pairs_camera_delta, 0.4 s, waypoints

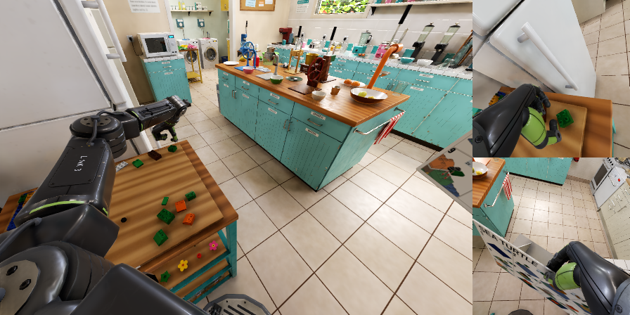R 641 -34 148, -35 53 77, 93 12 34, 0, tips 16 40 124, 21 53 126, 5 53 125, -13 51 121, -27 51 109. L -330 -78 771, 0 75 66, 97 17 -19, 15, tips 17 -25 106, 17 -69 108, 6 -43 74, -10 -40 66, -22 -39 59. Base. Head 24 41. Camera 1361, 0 -75 -66

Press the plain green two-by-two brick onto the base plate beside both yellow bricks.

R: position x=-1 y=-1 z=-1 grip=+1 thumb thumb_x=+2 thumb_y=+20 thumb_z=-9 index index_x=-1 index_y=-15 index_z=-7 middle middle_x=+0 middle_y=-1 middle_z=-1 ring ring_x=+0 ring_y=-3 ring_z=-2 little little_x=+0 little_y=+0 little_z=+0 | L: position x=+2 y=+4 z=+5 rotation rx=+0.2 ry=+0.0 rz=-0.1 grip=+1 thumb thumb_x=+0 thumb_y=+0 thumb_z=+0 index index_x=+0 index_y=+1 index_z=+0 middle middle_x=+0 middle_y=+0 middle_z=-1 ring ring_x=+0 ring_y=+0 ring_z=+0 little little_x=+0 little_y=+0 little_z=+0
